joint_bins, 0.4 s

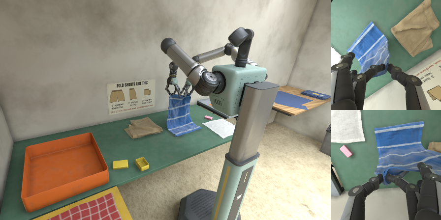R joints 119 14 -127 91 -60 27 75, 576 -97 305, 0 0 -100, 0 100 0, 2, tips 0 -13 143, 23 78 145, 0 7 143, -23 83 144. L joints 122 15 -128 91 -62 30 27, 575 108 330, 0 2 -100, 71 70 1, 0, tips 0 10 144, 23 -77 146, 0 -8 145, -23 -77 145. Torso joints 855. Base. Camera -595 946 830, 75 -51 -42, -53 -84 7

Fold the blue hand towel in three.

126 127 127 125 129 127 127 0 128 128 128 128 128 128 128 128 128 128 128 128 126 127 127 126 129 127 127 0 128 128 128 128 128 128 128 128 128 128 128 128 128 128 128 128
